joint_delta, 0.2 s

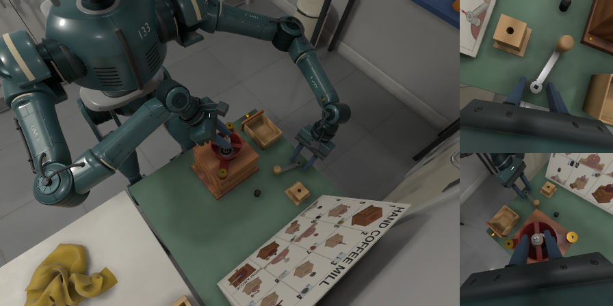R joints 81 11 -75 111 -119 80 44, 409 116 187, 36 47 -81, 79 -61 0, 31. L joints 71 55 -80 69 -74 72 -73, 540 331 17, 6 -42 -91, -99 -15 0, 42. Torso joints 341. Base. Camera 731 -138 849, -37 31 -87, 58 81 4

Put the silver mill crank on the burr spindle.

L500500500500500500500462 B500500500
